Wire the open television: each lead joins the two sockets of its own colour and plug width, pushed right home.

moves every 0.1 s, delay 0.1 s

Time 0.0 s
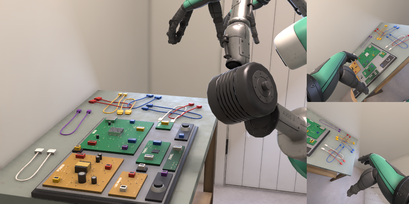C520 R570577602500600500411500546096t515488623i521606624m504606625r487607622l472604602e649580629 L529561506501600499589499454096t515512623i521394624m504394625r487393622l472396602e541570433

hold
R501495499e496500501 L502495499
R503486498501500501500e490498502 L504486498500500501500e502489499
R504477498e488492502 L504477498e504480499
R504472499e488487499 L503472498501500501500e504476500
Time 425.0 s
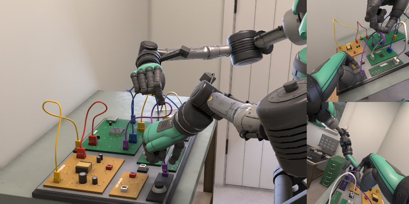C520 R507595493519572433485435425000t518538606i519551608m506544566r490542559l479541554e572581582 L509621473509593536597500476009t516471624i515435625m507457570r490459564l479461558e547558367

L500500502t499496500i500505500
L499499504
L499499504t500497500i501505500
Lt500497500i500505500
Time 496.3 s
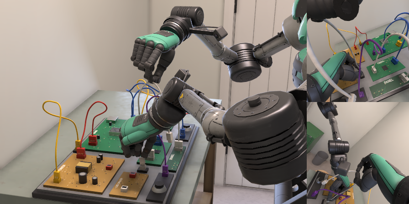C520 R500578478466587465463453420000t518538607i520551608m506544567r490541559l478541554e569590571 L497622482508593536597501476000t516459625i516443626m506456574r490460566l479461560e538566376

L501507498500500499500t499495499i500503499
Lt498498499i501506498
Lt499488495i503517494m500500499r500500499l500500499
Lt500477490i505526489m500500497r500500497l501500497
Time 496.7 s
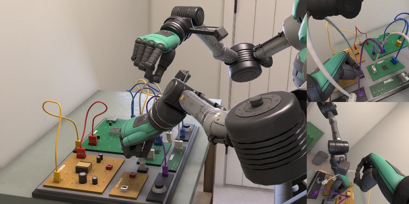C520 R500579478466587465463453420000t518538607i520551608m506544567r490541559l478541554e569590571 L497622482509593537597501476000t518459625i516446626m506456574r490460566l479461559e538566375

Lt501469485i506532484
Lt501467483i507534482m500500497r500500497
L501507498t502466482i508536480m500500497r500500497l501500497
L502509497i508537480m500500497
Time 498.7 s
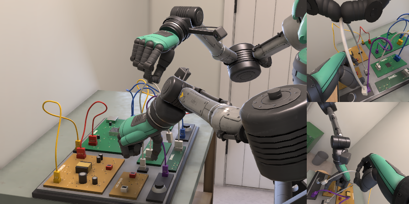C520 R499579476466587464463453420000t518538607i520551608m506544567r490541559l478541554e568590570 L496618473511593536596500471027t515482624i515423625m506456574r490460566l478461559e545560369

R495502492 L500479466500512500500
R494502491 L500478465500513500500
R493502490 L500479467500514500500
R493502489 L500483473500512499500
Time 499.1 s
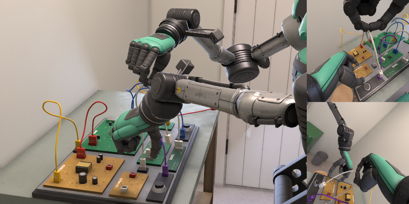C520 R496580472466587465463453420000t518538607i520551608m506544567r490541559l478541554e566590567 L496609458517593533589501454027t515482624i515425626m506456574r490460566l478461559e557551360

R493502489 L500487480500509499500
R494502491 L500492488500506500500
R495502493 L501496494
R497501495
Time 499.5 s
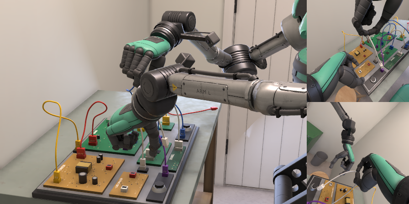C520 R493581468466587465463453420000t518538607i520551608m506544567r490541559l478541554e563589563 L496605452520593532584501446027t515482624i515425626m506456574r490460566l478461559e561548359

R498500497
hold
hold
R500500500
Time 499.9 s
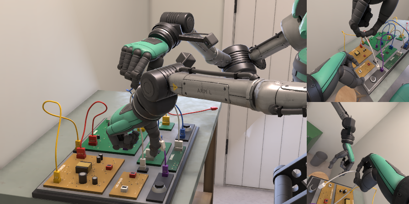C520 R493581468466587465463453420000t518538607i520551608m506544567r490541559l478541554e563589563 L497605452520593532584501446027t515482624i515425626m506456574r490460566l478461559e561548358

hold
hold
R501500500
hold
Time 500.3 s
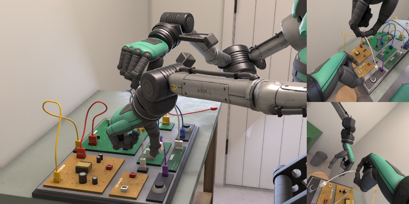C520 R493581468466587465463453420000t518538607i520551608m506544567r490541559l478541554e563589563 L497605452520593532584501446027t515482624i515425626m506456574r490460566l478461559e561548359

R501500501
hold
hold
hold
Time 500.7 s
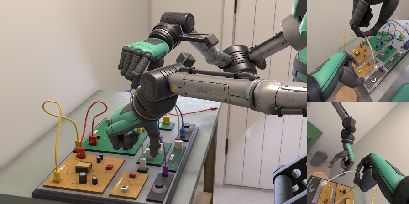C520 R493581468466587465463453420000t518538607i520551608m506544567r490541559l478541554e563590563 L497605452520593532584501446027t515482624i515425626m506456574r490460566l478461559e561548359

L504503509498504497500t500497500i499504500
L508506518497507494500t500496500i499505500
L510507523497508493500i500506500
L510507522497508493500t500496500i500506500
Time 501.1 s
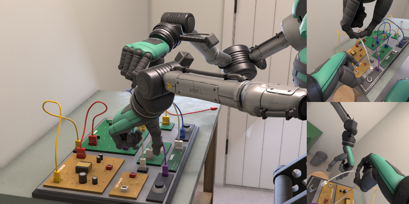C520 R493581468466587465463453420000t518538607i520551608m506544567r490541559l478541554e563590563 L500607458529592527579493439021t515479624i515429626m506456574r490460566l478461559e554551361

L513506520497508493500t500496500i500506500e479506512
L514505516497507494500i500506500
L509503510498504497500t500496500i500506500
Lt500496500i501506500
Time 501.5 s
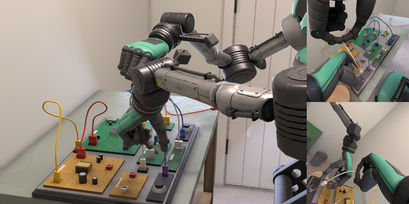C520 R493581468466587465463453420000t518538607i520551608m506544567r490541559l478541554e563590563 L505609465538590520572484432014t515475624i515436626m506456574r490460566l478461559e547553366

Lt500496500i501506500
Lt500496500i501507500
Lt500496500i501506500
Lt500496500i501507500
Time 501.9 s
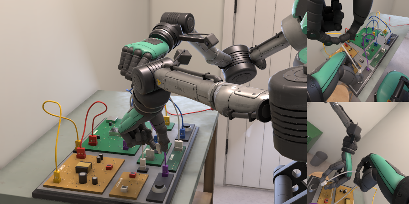C520 R493581468466587465463453420000t518538607i520551608m506544567r490541559l478541554e563590563 L505609465538590520572484432006t515470624i516443626m506456574r490460566l478461559e547553366

R499502499 L499501499500499500500t500496500i501506499
R498505499 L497502497500497501500t500499500i500504499
R496509498 L494504495501493502500t501494498i501506497m500500499r500500499
R494512497 L491506493501491503500t501489497i501509496m500500497r500500497l501500497
